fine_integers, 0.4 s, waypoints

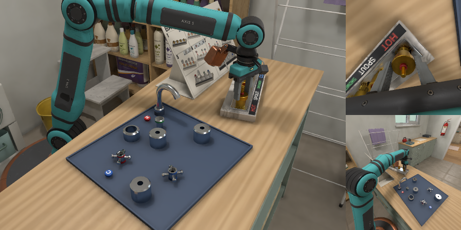R 787 -138 81, 0 0 -100, -77 -64 0, 45. Base. Camera 567 -1078 652, -2 82 -58, 100 2 -1
78715,-13849,8118,28435,-13331,28,4473,0,0,0

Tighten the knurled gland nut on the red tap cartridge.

78626,-13854,8101,24962,-19050,4,3475,51,6,-2
